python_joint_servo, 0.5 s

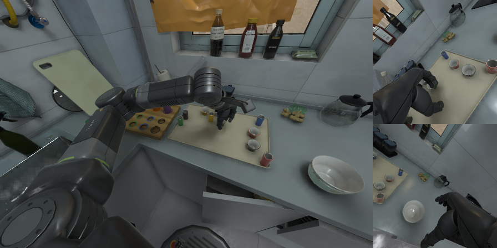R joints 114 63 -67 121 83 -98 56, 444 -256 1054, 0 0 -100, 100 0 0, 96, tips 15 -12 123, 21 106 124, 4 106 125, -13 107 122, -28 104 102. L joints 95 43 -73 117 61 -85 59, 508 123 922, 0 0 -100, -98 21 0, 43, tips 15 -18 124, 23 -76 125, 6 -76 125, -10 -40 66, -22 -39 59. Torso joints 187. Base. Head 32 37. Camera 146 45 1272, 58 42 -70, 52 -85 -8
right.servo_j([1.984, 1.101, -1.166, 2.115, 1.450, -1.706, 0.971])
right.gripper.move(0.096)
right.move_thumb(0.015, -0.012, 0.123)
right.move_index(0.021, 0.106, 0.124)
right.move_middle(0.004, 0.106, 0.125)
right.move_ring(-0.013, 0.107, 0.122)
right.move_little(-0.028, 0.104, 0.102)
left.servo_j([1.650, 0.759, -1.274, 2.045, 1.068, -1.487, 1.030])
left.gripper.move(0.043)
left.move_thumb(0.015, -0.018, 0.124)
left.move_index(0.023, -0.076, 0.125)
left.move_middle(0.006, -0.076, 0.125)
left.move_ring(-0.010, -0.040, 0.066)
left.move_little(-0.022, -0.039, 0.059)
torso.move(0.187)
base.move(0.000, 0.000, 0.000)
head.move(0.550, 0.644)

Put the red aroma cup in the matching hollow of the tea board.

right.servo_j([1.982, 1.102, -1.167, 2.117, 1.449, -1.704, 0.972])
left.servo_j([1.661, 0.427, -1.338, 1.953, 1.007, -1.492, 1.097])
left.gripper.move(0.042)
left.move_thumb(0.015, -0.019, 0.124)
left.move_ring(-0.010, -0.040, 0.065)
left.move_little(-0.021, -0.039, 0.059)
